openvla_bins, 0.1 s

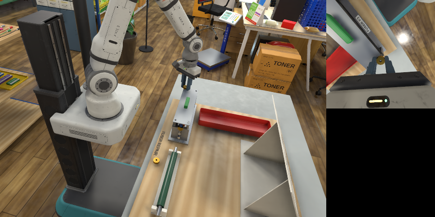R 112 -110 1093, -7 77 63, -68 -50 53, 23. Base. Camera 733, 7 -77 -63

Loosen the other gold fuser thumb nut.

128 128 128 131 96 102 35 128 128 128
